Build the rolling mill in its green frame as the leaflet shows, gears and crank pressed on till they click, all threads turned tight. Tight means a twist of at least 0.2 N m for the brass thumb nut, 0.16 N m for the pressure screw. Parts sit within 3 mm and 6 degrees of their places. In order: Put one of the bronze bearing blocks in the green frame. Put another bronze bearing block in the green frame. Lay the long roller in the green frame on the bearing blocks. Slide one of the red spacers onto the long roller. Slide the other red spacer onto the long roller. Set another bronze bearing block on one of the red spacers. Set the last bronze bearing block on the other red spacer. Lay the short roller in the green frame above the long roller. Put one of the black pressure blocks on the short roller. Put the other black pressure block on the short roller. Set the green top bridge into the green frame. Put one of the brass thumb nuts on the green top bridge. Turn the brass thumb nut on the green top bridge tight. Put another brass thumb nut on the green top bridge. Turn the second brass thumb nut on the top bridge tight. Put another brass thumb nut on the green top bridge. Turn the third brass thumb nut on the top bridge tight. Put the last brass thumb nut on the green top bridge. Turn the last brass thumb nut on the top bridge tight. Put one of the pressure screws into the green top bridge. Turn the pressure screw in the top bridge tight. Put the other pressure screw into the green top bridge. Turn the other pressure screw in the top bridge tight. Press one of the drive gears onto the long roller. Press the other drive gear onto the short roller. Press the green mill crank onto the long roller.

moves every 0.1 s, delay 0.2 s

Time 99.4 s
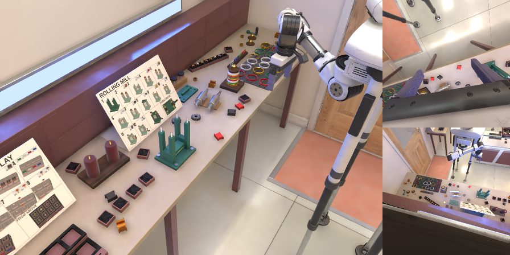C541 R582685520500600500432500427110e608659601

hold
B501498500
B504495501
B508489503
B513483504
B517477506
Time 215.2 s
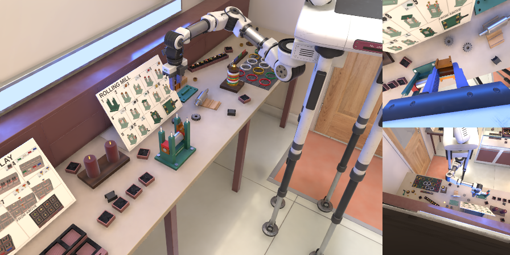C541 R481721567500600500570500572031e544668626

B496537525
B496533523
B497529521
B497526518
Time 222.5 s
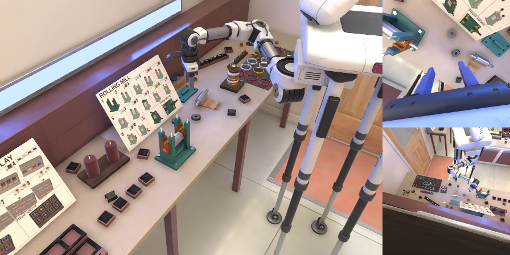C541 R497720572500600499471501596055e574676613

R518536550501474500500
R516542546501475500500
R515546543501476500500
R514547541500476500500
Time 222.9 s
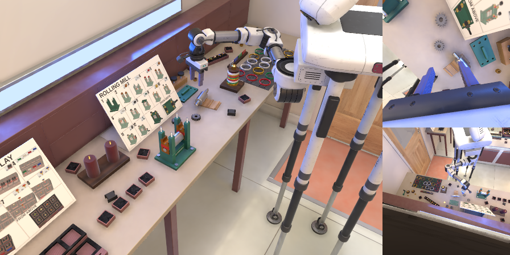C541 R505731591500600499442500581055e591687617

R513545537500477500500
R511540533501480500500
R509531525501485500500
R507522518501489500500
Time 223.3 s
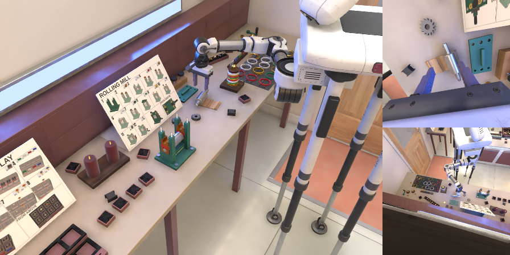C541 R511750608500600499418500558055e601698618

R503511509
R501504503500498500500
R500500500
hold
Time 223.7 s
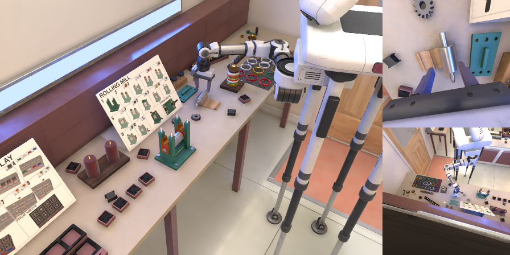C541 R514759616500600500410500543055e604703617

hold
R498508501
R496517503500501500500
R497521503e497514499
R498519502
R500518500
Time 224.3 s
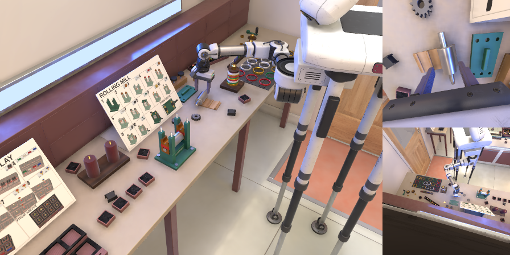C541 R513763617500600500410500543055e604704617

R500518500
R500517500
R499515500
R500509500
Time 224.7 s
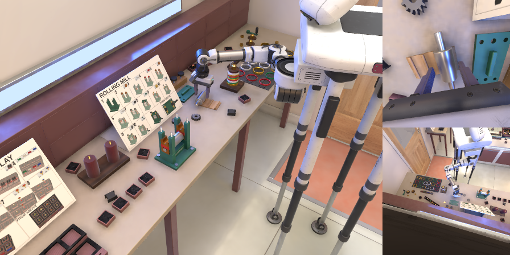C541 R513770617500600500410500544055e603709617

hold
R500500500
hold
R500500500500500500460
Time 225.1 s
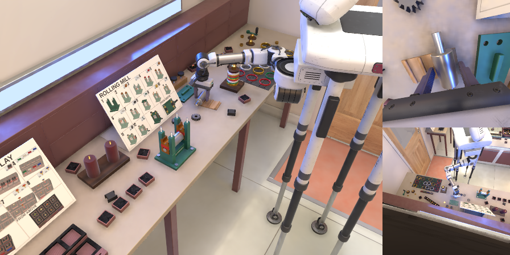C541 R512775617500600500410500544055e603711616

R500500500500500500460
R500500500500500500460
hold
R500500500500500500460
R500500500500500500490
R500500500500500500490
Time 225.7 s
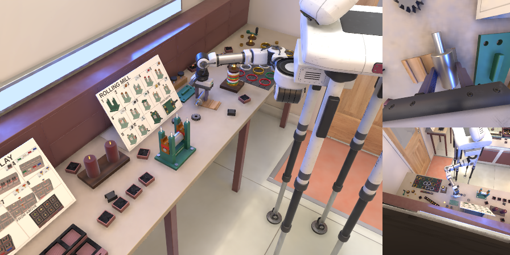C541 R512775617500600500410500544042e603711616

R500500500500500500490
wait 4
R500487500
R500474499
R499460497
R498451492
R494446481501501501500
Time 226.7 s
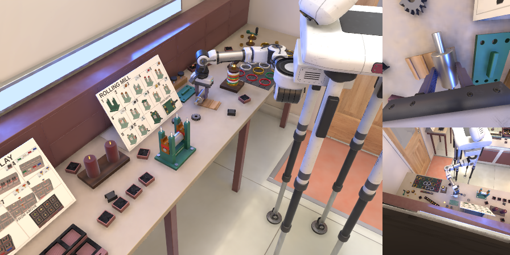C541 R512769617500600500410500544042e603708617

R490445471501502501500e489477502
R489445465500503500500
R488445463500503500500
R488445461500503500500e477465498
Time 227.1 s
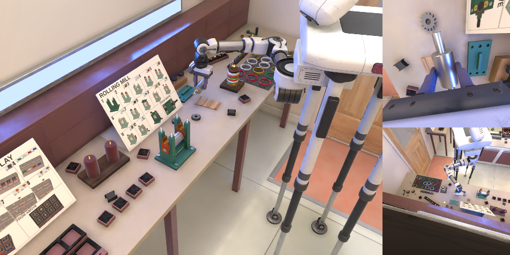C541 R510748608499600500411499545042e601699618

R487448459500502500500e477455495
R485454454500502500500e474457493
R483462448500503500500e467468491
R482472443500503501500e463478490
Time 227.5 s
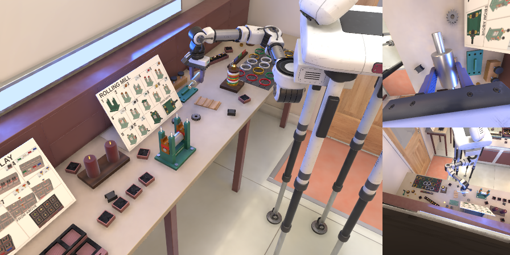C541 R504728592500600500413500549042e592685617

R481481441500503501500e460482488
R481489439500502500500e456484485
R480494437500502500500e453487482
R480497437500502500500e453488479
